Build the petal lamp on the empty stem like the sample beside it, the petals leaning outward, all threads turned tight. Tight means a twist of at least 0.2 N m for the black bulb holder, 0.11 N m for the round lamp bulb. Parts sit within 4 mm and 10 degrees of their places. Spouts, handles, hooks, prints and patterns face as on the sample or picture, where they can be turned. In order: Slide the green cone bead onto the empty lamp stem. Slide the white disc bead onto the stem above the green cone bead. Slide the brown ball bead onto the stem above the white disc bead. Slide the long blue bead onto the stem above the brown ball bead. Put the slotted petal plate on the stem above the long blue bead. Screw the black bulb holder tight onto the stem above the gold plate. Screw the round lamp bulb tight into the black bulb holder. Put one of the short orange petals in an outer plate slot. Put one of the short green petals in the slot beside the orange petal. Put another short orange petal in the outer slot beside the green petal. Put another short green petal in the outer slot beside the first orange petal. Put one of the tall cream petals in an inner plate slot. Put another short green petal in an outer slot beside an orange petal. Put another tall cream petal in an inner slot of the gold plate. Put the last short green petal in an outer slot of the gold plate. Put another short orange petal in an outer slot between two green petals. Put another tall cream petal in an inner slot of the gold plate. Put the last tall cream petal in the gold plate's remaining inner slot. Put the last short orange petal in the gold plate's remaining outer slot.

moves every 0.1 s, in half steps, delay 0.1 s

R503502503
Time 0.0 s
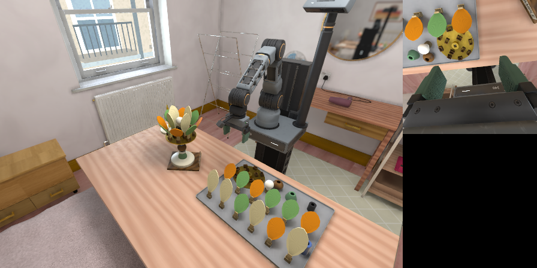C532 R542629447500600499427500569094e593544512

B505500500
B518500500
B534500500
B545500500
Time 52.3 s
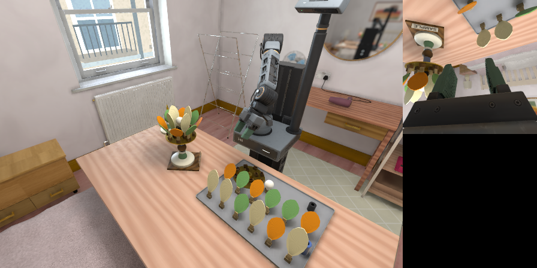C532 R549623435453586479544502410052e593539519

R563536412502470494500
R563538412503468497500
R563538412503468497500
R563538412504470495500
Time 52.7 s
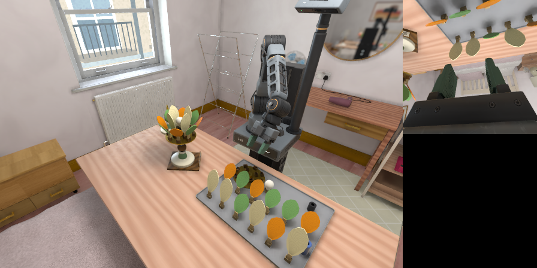C532 R562630415460587472563504423052e591540502

R563538412504470495500
R561540411502470494500
R561542413502468494500
R559544412504468495500
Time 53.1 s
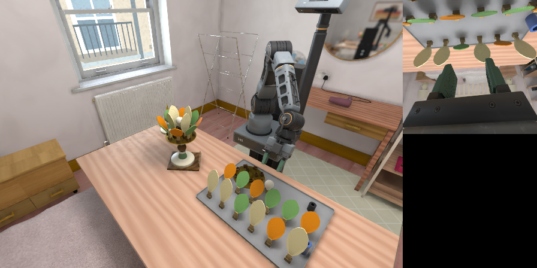C532 R575638396470590467579503438052e593546484

R556546413504470495500
R556548413504470495500
R552550413504470495500
R550552412504472495500
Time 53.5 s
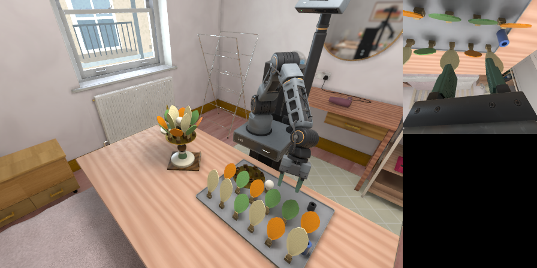C532 R586647377481592465591503458052e595556467

R549554414504472495500
R546556417504472495500
R540552426502474494500
R530548443502480496500
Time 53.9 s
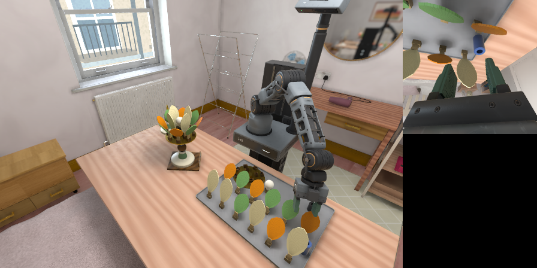C532 R596658359491594466597501477052e597572452

R518542462501488498500
R506538481500494500500
R499526493
R497512501
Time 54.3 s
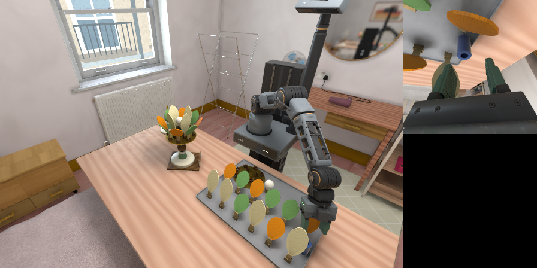C532 R599666351495594467599500485052e598581446

hold
hold
hold
R499510502
R496522498498500499500
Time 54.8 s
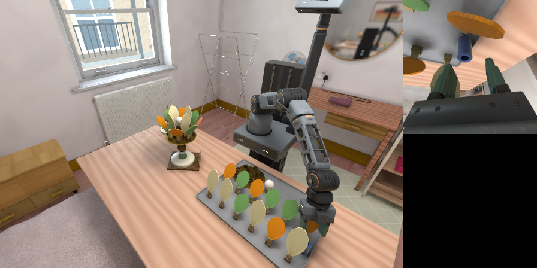C532 R598667351495594466599500485052e598581446

R491536496
R489542495
R491542496
R493538495498500499494
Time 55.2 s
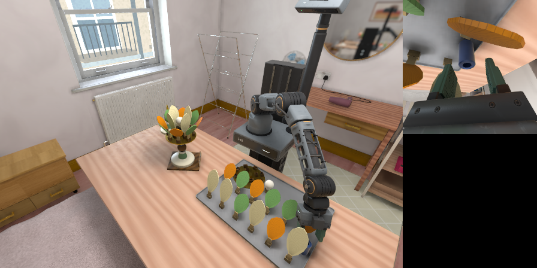C532 R596675349495594466599500485052e597587443

R496530498
R497520501499500502494
R499510502
hold
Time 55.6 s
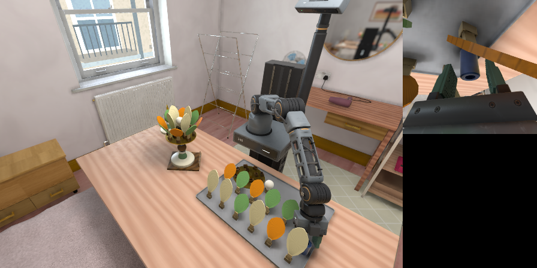C532 R595680348495594466599500485049e596591442

R502500505500500500494
hold
R500500504500500500494
hold
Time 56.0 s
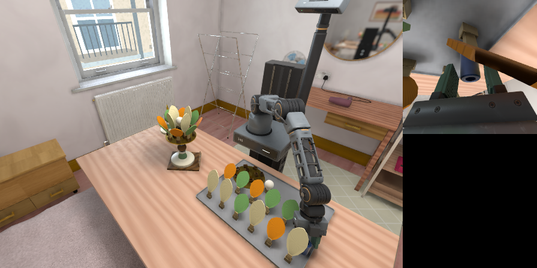C532 R595680348495594466599500486046e596591442

R500500504500502500494
R503500503500502500494
hold
R502502505500500500494
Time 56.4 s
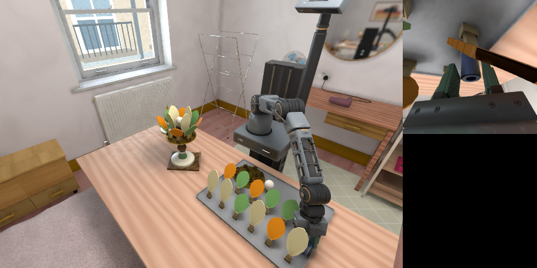C532 R595680348495594466599499485040e596591442

R500502504500500500494
R500500504500500500494
hold
R502500505499500502494
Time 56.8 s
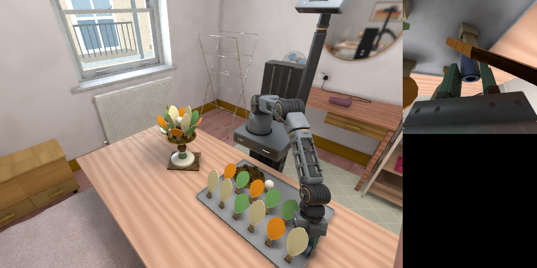C532 R595680348496594466599499485034e596591442

hold
R503500503500500500494
hold
R500500504500500500494
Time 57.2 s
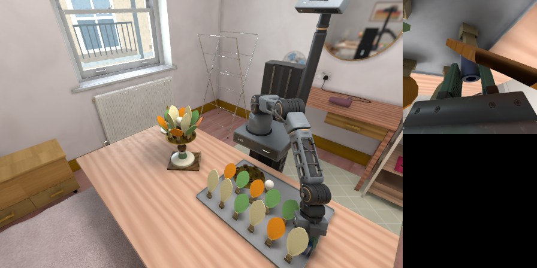C532 R595680348495594466599499485032e596591442

hold
hold
hold
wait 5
R504482506
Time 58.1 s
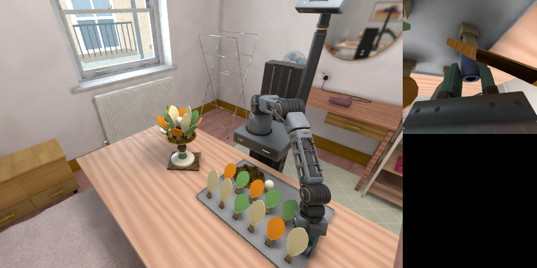C532 R595680348495594466599499485032e596591442

R507462509
R510444517
R511434524500502500500
R499434539500506500500
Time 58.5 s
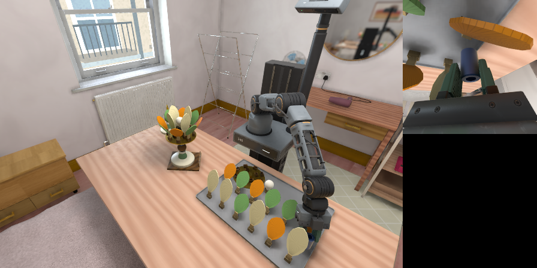C532 R597669351495594466599499485032e597582446

R485440552500512500500
R469446569498518499500
R458450580498522499500
R453450586500524500500
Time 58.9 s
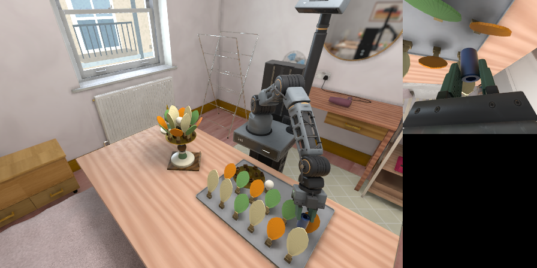C532 R591657364492593465596498473032e595565457

R453452586500524500500
R453452586499524502500
R453452586499524502500
R453454586500524500500
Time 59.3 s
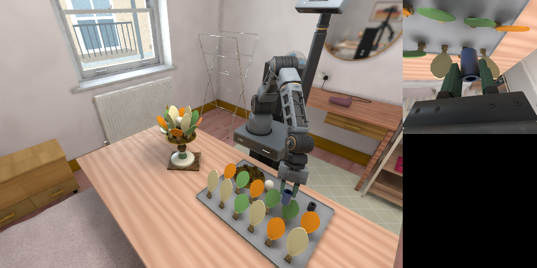C532 R580646382486593466590498456032e591551473

R453454586500524500500
R453454586500524500500
R453454586500524500500
R450456588500524500500
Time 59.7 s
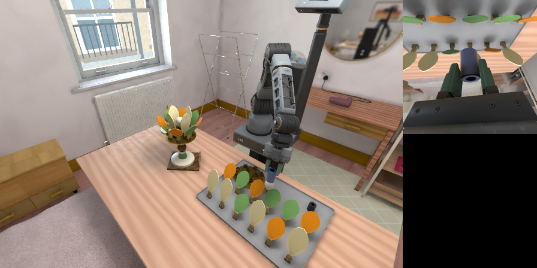C532 R569636401481593468581497441032e590543491

R448458587500526500500
R446458586500526500500
R446460586502524501500
R446462586502524501500
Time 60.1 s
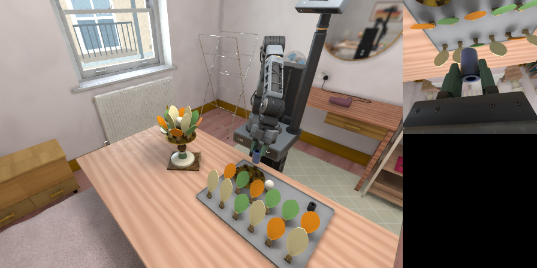C532 R557627419476593472569496427032e591539509

R444462587502526501500
R444464587502526501500
R442464586501526503500
R440466585501524503500
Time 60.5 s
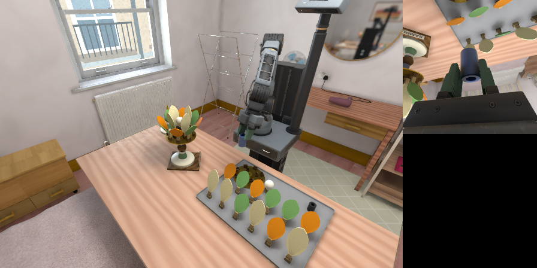C532 R545619437471593477554497416032e596540523

R439468587502524501500
R438470587502526501500
R436470586501526503500
R436472586501526503500
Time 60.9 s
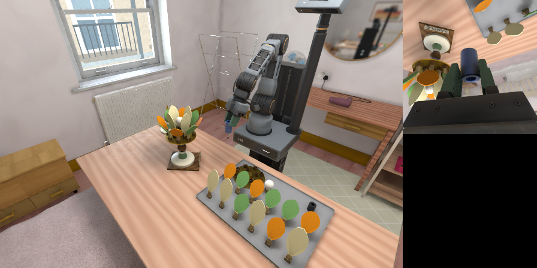C532 R531612456467593484538497407032e604541529

R435472588504526502500
R433474587504526502500
R433476587503526503500
R431480586503528503500
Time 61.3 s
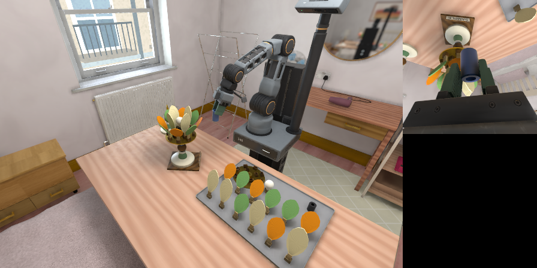C532 R517607474463593492519499402032e609542526

R430482588502528501500
R430484588502528501500
R430486590504528502500
R430490590504528502500
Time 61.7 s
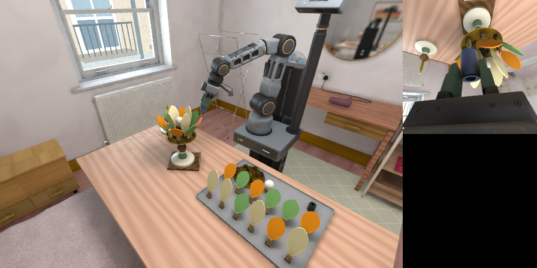C532 R502603492462593501499500400032e604540519

R430494590502528501500
R430498590502530501500
R430502590502530501500
R430508588502532501500
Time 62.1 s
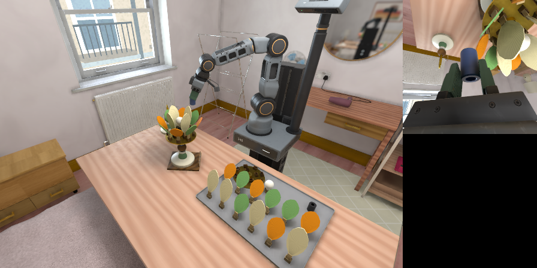C532 R487602510463593510477501403032e591539515

R432514589499532502500
R432520589499532502500
R433526587500534500500
R435534583500536500500
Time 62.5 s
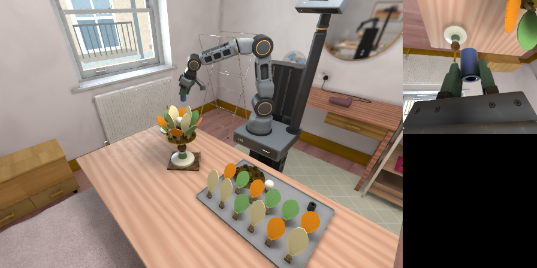C532 R472606529467593518454501411032e575541517

R435542581498536499500
R435546581498534499500
R436548579498534499500
R439548578498536499500
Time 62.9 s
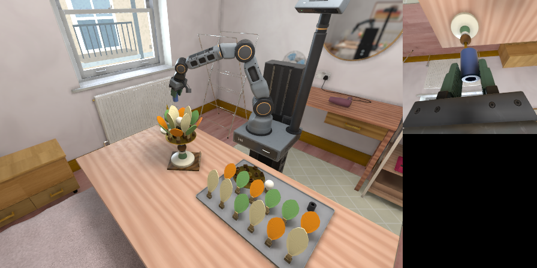C532 R458615545474593524433500426032e556548522

R442548575498534499500
R451544564498528499500
R465538548500522500500
R479532528500512500500
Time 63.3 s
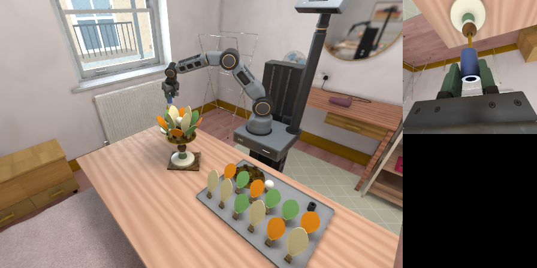C532 R447624558481594528418500442032e541559528

R493526512
R500516504499502502500
hold
hold
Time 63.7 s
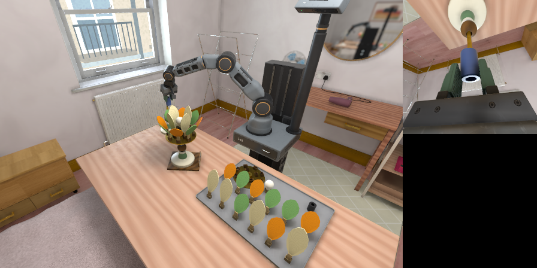C532 R446627560481594528417500444032e539561529

R503500503
hold
hold
R504502502
hold
R504502502
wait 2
R494502515
R486504529
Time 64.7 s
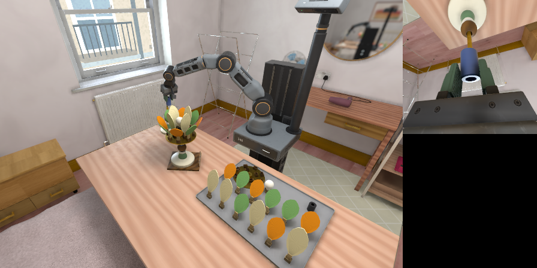C532 R445627561481594528417500444032e539562529

R482510532499500502500
R485514524
R494520515
R501524509
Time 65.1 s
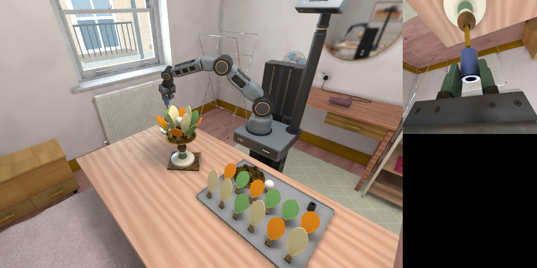C532 R442630566480594528417499444032e535566532

R503528503
R502528501
R503530499
R504534500
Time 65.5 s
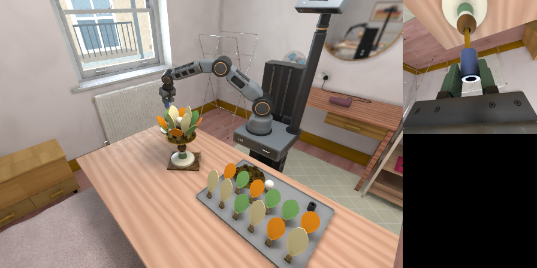C532 R442636566480594528417499444032e534568532

R504546502
R504558502500498500500
R504560502
R504552502
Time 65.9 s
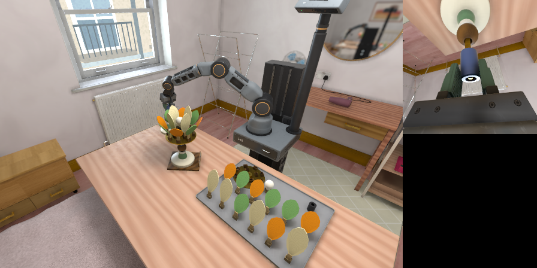C532 R442647566480594528417499444032e532571533

R502538501
R502526501
hold
R504504502
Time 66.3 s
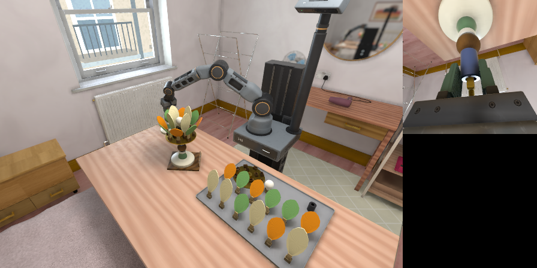C532 R442653566480594528417499444032e530573533

hold
hold
R504502502500500500500
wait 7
R504502502500500500518
hold
hold
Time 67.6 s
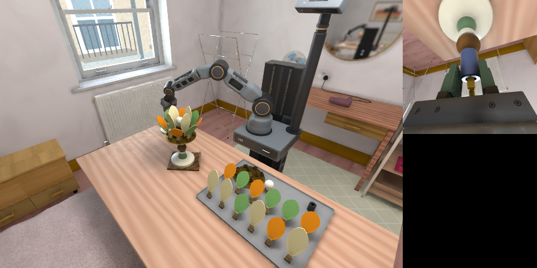C532 R442653566480594529417499444037e530573533

R502500501
hold
hold
R503498503
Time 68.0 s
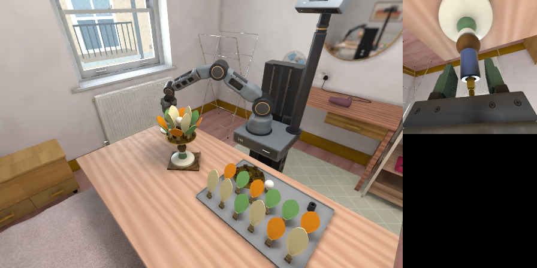C532 R442653566480594529417499444050e530573533

R505486504
R507474503
R510468496
R514464487
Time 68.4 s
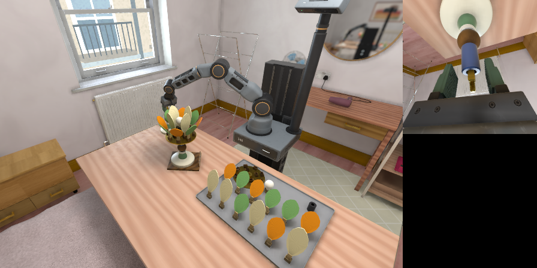C532 R443648566480594529417499444050e532570533

R525452471
R538446457
R550454449497496501500
R560470445497492501500
